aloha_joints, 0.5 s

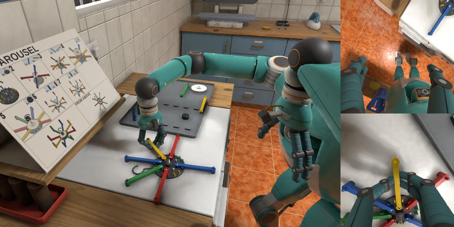R joints 109 56 -73 77 -85 94 29, 596 -192 21, -5 -2 -100, -96 -28 6, 7, tips 0 -13 145, 12 11 147, -12 11 147. L joints 118 64 -43 124 -58 112 6, 346 136 206, 0 0 -100, 0 -100 0, 126, tips 0 75 145, 12 -74 147, -12 -74 147. Torso joints 380. Base. Camera 707 483 589, -22 -82 -54, -97 26 -1
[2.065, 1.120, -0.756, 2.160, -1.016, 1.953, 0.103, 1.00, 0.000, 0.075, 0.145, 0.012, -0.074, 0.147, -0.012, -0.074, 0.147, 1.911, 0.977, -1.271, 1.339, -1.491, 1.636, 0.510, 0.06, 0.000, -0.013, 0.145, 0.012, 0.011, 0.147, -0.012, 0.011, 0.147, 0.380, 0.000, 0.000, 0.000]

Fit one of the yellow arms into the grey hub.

[2.065, 1.120, -0.756, 2.161, -1.015, 1.953, 0.104, 1.00, 0.000, 0.075, 0.145, 0.012, -0.074, 0.147, -0.012, -0.074, 0.147, 1.940, 1.003, -1.255, 1.355, -1.470, 1.675, 0.511, 0.15, 0.000, -0.021, 0.146, 0.012, 0.019, 0.147, -0.012, 0.019, 0.147, 0.380, 0.000, 0.000, 0.000]
